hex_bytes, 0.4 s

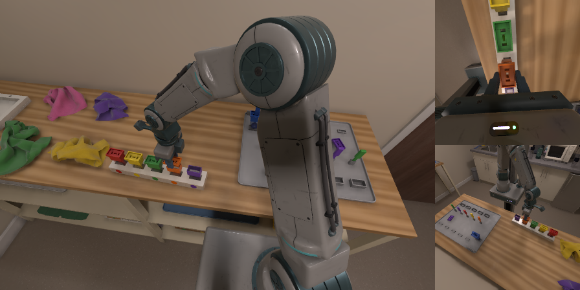R -155 588 387, -6 100 1, 22 0 98, 33. Base. Camera 1572, 0 79 61, 100 0 0

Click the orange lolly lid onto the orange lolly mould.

7E27E98B26478AF7D4FEE800800800
